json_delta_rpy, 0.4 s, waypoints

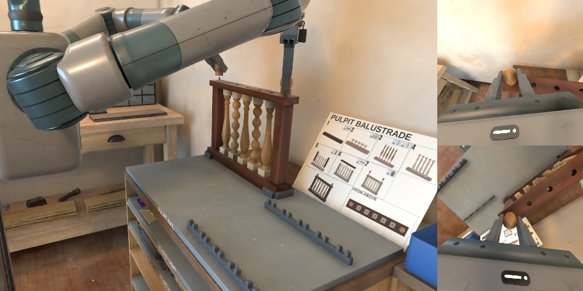R 716 -88 374, 1 0 -100, 70 71 1, 36. L 719 316 389, 72 20 -67, 27 -96 0, 36. Base. Camera 32 -869 497, 48 82 -30, 87 -50 3

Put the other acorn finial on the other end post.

{"right": {"position": {"x": 0.1, "y": 0.2, "z": -1.0}, "rotation": {"roll": 0.1, "pitch": 0.0, "yaw": 0.1}, "grip": 0.19}, "left": {"position": {"x": -0.1, "y": -2.8, "z": 0.4}, "grip": 0.19}, "base": {"forward": 0.0, "left": 0.1, "turn_left": 0.0}}
